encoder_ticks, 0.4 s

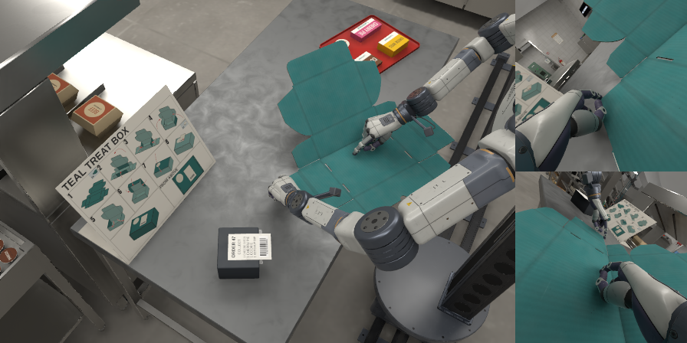R joints 29 38 -83 101 -6 -26 51, 411 -22 837, 18 20 -96, 63 72 27, 0, tips 33 78 95, 28 104 123, 5 40 64, -10 37 59, -22 37 54. L joints 50 54 -97 78 20 2 50, 551 291 835, 18 -11 -98, -81 55 -21, 0, tips 33 -78 95, 30 -111 121, 6 -40 64, -10 -37 59, -22 -37 55. Torso joints 861. Base. Camera 229 964 2010, 31 -50 -81, -85 -53 0
2376,2482,1109,3198,1982,1755,2631,0,33,78,95,28,104,123,5,40,64,-10,37,59,-22,37,54,2619,2667,949,2934,2276,2066,2614,0,33,-78,95,30,-111,121,6,-40,64,-10,-37,59,-22,-37,55,861,0,0,2048

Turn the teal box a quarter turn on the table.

2545,2512,938,3150,2122,1912,2543,0,33,78,95,28,104,123,5,40,65,-10,37,59,-22,37,54,2476,2755,1078,3037,2247,2054,2563,1,32,-78,94,28,-107,122,6,-40,64,-10,-37,59,-22,-38,55,861,0,0,2048
